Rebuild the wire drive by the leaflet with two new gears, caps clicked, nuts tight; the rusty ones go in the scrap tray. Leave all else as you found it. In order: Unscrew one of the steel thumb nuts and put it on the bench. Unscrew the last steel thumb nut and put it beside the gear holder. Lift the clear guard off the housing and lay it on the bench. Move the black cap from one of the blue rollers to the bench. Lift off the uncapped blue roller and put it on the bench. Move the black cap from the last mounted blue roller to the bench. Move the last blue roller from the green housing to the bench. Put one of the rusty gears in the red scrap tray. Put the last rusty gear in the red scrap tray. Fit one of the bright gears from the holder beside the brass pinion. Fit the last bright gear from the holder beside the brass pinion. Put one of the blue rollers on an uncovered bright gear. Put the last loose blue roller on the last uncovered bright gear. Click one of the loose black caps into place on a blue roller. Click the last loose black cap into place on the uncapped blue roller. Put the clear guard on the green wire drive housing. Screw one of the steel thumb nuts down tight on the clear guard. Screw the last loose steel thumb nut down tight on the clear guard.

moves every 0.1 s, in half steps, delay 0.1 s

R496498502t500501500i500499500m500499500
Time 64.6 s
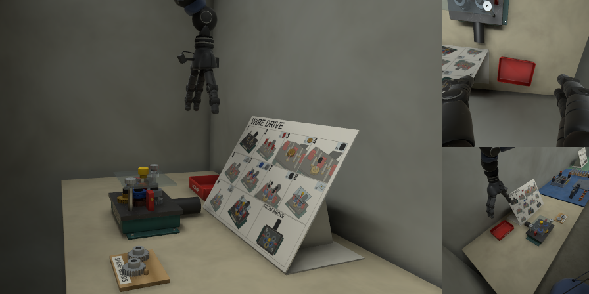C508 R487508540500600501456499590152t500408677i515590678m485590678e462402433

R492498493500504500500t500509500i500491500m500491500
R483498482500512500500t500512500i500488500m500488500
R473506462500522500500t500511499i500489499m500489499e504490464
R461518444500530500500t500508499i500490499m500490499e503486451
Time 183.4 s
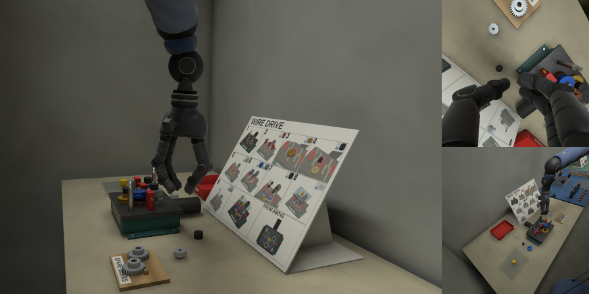C508 R475547456498600502409497540017t500479676i515518678m485518678e474431353

R405470543499504498500e503468548
R405484543499504498500i500501500e506474558
R421502535499504498500
R447520524
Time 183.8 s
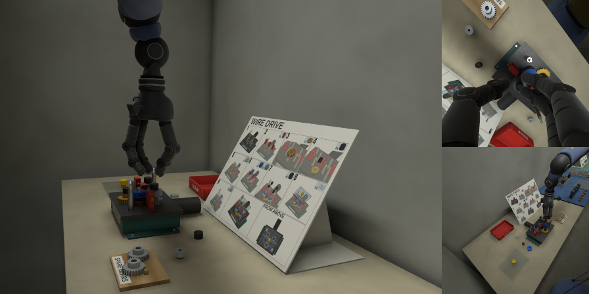C508 R457542465500600500410500543019t500478676i515520678m485520678e476424365

R471524513
R488518504
R496508500
R496500502500502500500
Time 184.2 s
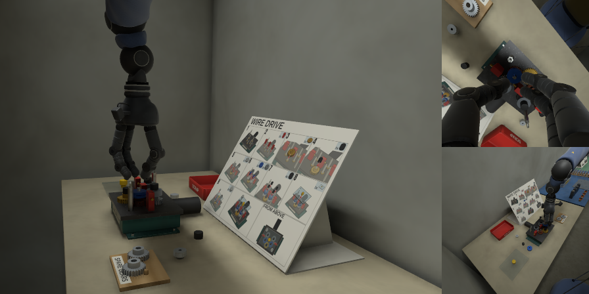C508 R452546467500600500410500544020t500478676i515520678m485520678e477426369

hold
hold
R498500501
R497510499
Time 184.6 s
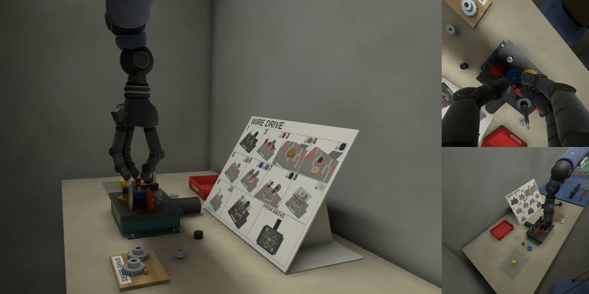C508 R452546468500600500410500545020t500478676i515520678m485520678e478426369

R497522499
R498526501
R498522501
R498518501e504510500
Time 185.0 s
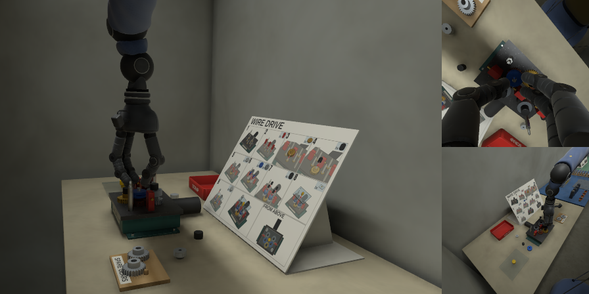C508 R452551467500600500410500545020t500478676i515520678m485520678e479430370

R496512500
R496506502
hold
hold
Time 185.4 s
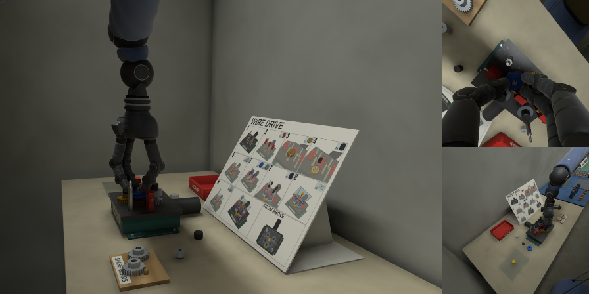C508 R452554467500600500410500545020t500478676i515520678m485520678e480430371

Rt500503500i500496500m500496500
Rt500504500
Rt500504500i500496500m500496500
Rt500504500i500496500m500496500
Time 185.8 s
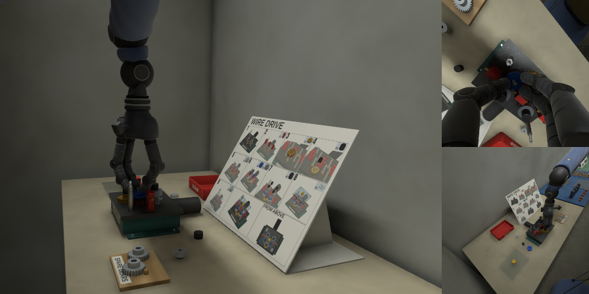C508 R452554467500600500410500545016t500479676i515518678m485518678e480430371

Rt500505500i500501500
Rt500504499i500496499m500497499
Rt500509496i500492497m500493497
Rt500513494i500489495m500489495
